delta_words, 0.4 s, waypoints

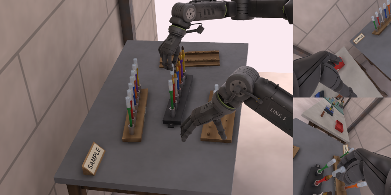R 11 918 1549, -4 100 -3, -63 -4 -78, 6, tips 12 31 104, 19 50 105, 4 49 105, -9 36 47, -18 35 43. L 80 812 1006, 0 100 0, 97 0 -22, 81, tips 13 10 103, 18 -89 104, 3 -90 105, -11 -90 102, -24 -88 86. Base. Camera 1929, -5 56 83, 100 9 0

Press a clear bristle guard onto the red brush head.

R down 25 away 1 tipnear 1 tipright 1 close 6t501519493i498488495m500491495r500501499l500500500 L tipaway 0 B500500500
